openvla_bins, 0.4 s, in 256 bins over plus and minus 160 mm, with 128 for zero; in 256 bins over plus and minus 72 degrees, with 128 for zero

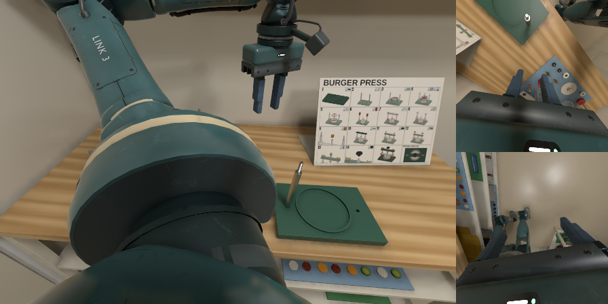R 350 341 -69, 0 77 64, 30 61 -74, 110. L 86 -105 430, 0 78 62, -90 28 -34, 36. Base. Head 72 39. Camera 482, 0 -77 -64

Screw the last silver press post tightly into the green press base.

128 128 128 128 128 128 255 111 120 143 128 86 94 82 128 128 128 128 128
